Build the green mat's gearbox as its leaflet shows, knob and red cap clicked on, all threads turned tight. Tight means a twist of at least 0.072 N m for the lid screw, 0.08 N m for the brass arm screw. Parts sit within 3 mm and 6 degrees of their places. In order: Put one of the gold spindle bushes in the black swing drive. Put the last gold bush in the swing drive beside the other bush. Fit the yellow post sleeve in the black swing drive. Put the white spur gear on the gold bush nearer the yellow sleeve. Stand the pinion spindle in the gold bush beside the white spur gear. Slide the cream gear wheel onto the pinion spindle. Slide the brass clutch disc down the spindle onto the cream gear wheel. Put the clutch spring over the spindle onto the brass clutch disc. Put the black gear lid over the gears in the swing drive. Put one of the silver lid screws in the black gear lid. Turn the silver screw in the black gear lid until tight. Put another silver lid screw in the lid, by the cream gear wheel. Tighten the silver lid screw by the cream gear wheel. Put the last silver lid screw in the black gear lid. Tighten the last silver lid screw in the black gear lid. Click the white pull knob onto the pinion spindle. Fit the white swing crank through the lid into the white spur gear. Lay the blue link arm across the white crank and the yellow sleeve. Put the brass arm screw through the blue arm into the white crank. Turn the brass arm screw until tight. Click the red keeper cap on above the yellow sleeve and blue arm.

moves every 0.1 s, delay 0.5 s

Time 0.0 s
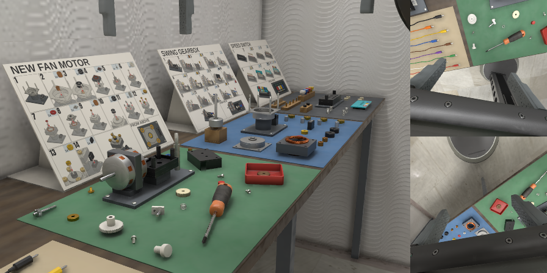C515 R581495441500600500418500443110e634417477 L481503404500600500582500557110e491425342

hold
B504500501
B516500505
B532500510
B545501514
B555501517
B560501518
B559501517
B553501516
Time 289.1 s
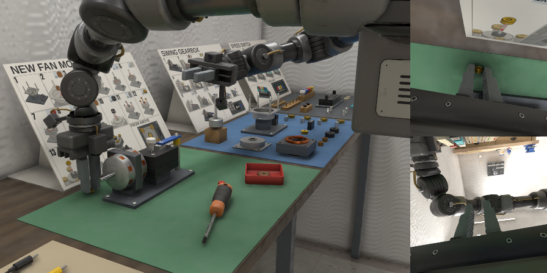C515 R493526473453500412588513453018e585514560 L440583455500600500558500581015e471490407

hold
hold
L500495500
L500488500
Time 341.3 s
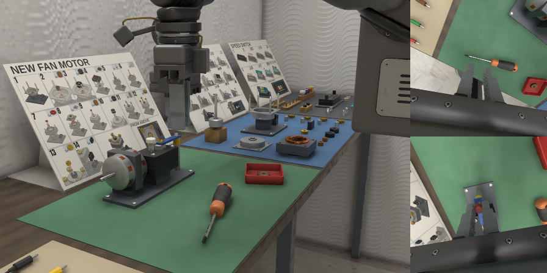C515 R484558485500600500586500449013e532468517 L491539412500600500522500598018e466449360

R500504500
R500504500
R500504500
R500504500
hold
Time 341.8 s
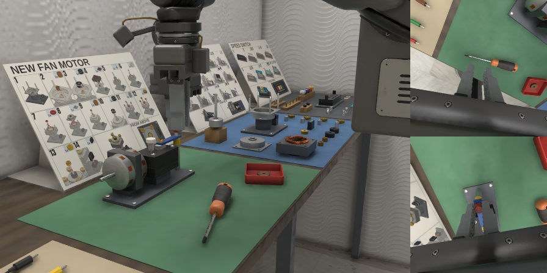C515 R485559485500600500586500449013e532468517 L491539412500600500522500598018e466449360

hold
hold
R500501500
R500502500
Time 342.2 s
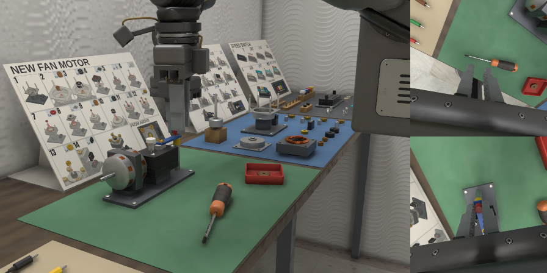C515 R485561485500600500586500449013e532469517 L491539412500600500522500598018e466449360

R500504500
R500506500
hold
R500507500500500500500
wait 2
R500504500
R500502500
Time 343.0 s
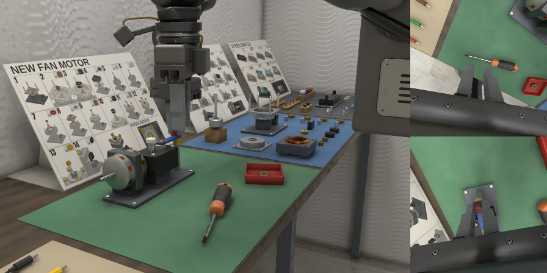C515 R485561485500600500586500449013e532470517 L491539412500600500522500598018e466449360

R500500500
R500498500
hold
hold
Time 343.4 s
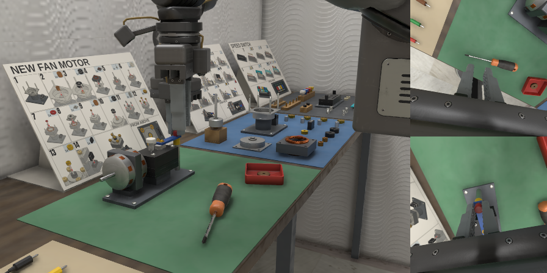C515 R485561485500600500586501449013e532470517 L491539412500600500522500598018e466449360

hold
hold
hold
R500500500
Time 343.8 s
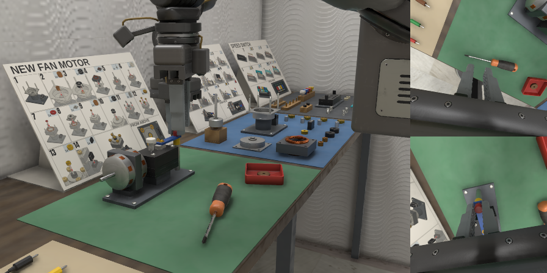C515 R485561485500600500586500449013e532470517 L491539412500600500522500598018e466449360

hold
hold
hold
R500500500500500500510
R500500500500500500508
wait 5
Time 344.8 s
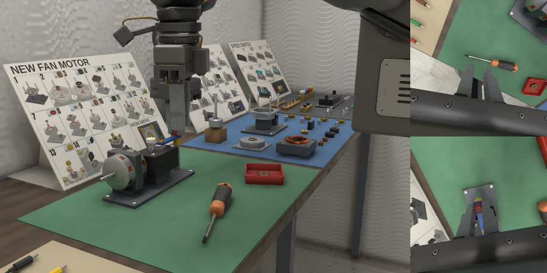C515 R485561485500600500586500449014e532470517 L491539412500600500522500598018e466449360

hold
R501490500
R501478500500500500523
R500463500e507467495
R500455500e509460493
R500450500e511458492
R501451499e512459490
R500461500e510467490
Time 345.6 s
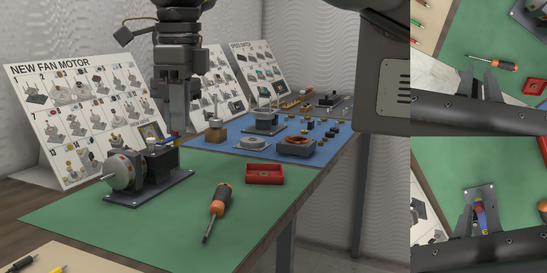C515 R485561485500600500586500449021e532470517 L491539412500600500522500598018e466449360

R500472501
R500486500
hold
hold
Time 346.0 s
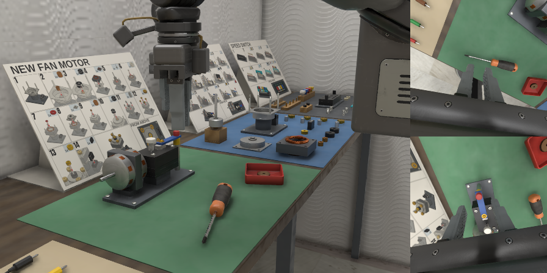C515 R485545485500600500586500449044e535457515 L491539412500600500522500598018e466449360

hold
hold
hold
hold
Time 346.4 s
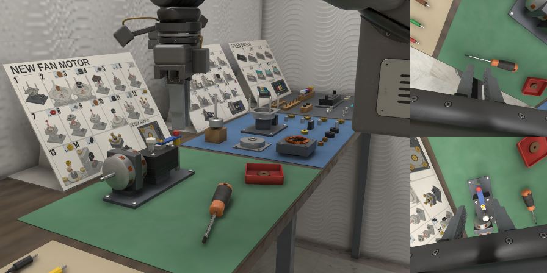C515 R485533485500600500586500449044e538447513 L491539412500600500522500598018e466449360

hold
hold
hold
hold
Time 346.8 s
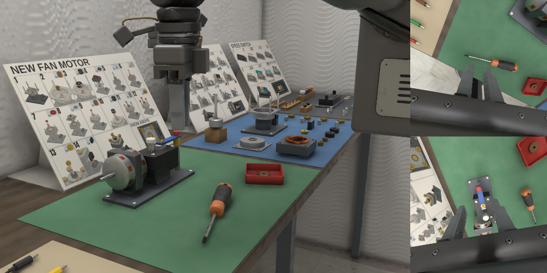C515 R485533485500600500586500449044e538447513 L491539412500600500522500598018e466449360

hold
hold
hold
hold
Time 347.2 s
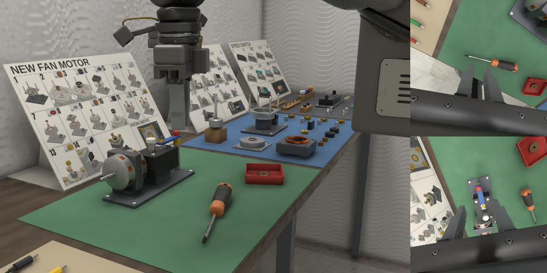C515 R485533485500600500586500449044e538447513 L491539412500600500522500598018e466449360

done
